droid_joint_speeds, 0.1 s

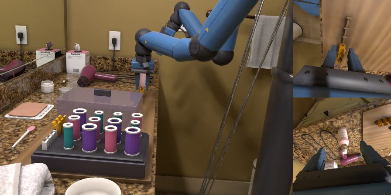R joints 49 -3 133 17 -111 -34, 355 -440 196, 39 -4 -92, 10 99 0, 94. L joints -48 28 68 7 -89 -41, 427 -212 63, 0 -17 -99, 100 1 0, 33. Torso joints 795. Base. Camera 356 1045 399, 4 -96 -29, -100 -6 6

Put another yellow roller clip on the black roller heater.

[0.01, 0.00, 0.00, 0.00, 0.00, 0.00, 0.00, -0.01, 0.02, -0.23, 0.00, 0.21, -0.01, 0.65, 0.000, 0.000, 0.000, 0.00]
